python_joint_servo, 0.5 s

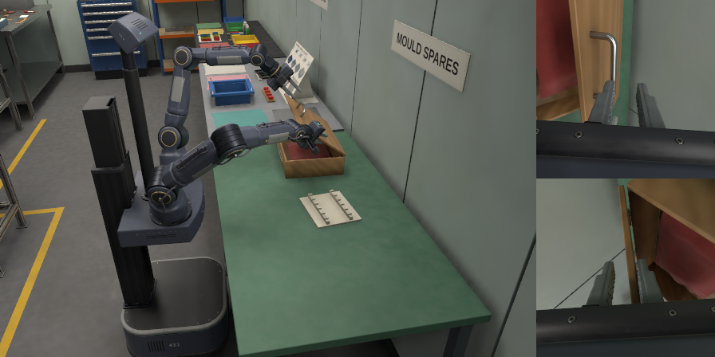R joints 8 46 39 79 -33 16 -77, 676 23 177, 63 62 -47, -63 5 -78, 25. L joints -14 15 5 77 -35 54 -68, 593 196 312, 68 -1 -73, 73 -1 68, 25. Torso joints 407. Base. Camera 312 -1570 948, 8 86 -51, 99 -10 -2
right.servo_j([0.134, 0.800, 0.677, 1.379, -0.569, 0.281, -1.341])
right.gripper.move(0.025)
left.servo_j([-0.236, 0.256, 0.090, 1.350, -0.614, 0.937, -1.186])
left.gripper.move(0.025)
torso.move(0.407)
base.move(0.000, 0.000, 0.000)

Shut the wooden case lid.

right.servo_j([0.135, 0.800, 0.678, 1.379, -0.569, 0.279, -1.341])
left.servo_j([-0.201, 0.325, 0.062, 1.421, -0.644, 0.788, -1.146])
